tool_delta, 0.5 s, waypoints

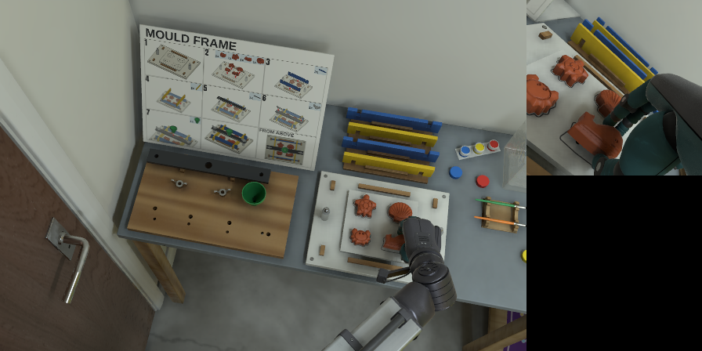R 301 1282 407, 0 99 16, 10 -16 98, 29, tips 16 24 122, 24 68 123, 6 68 124, -8 29 64, -17 31 57. Base. Camera 1318, 0 92 40, 100 1 0

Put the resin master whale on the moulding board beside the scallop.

R500498506499498500485t501522493i498489498m500487495r500500499l501499501 B500500500
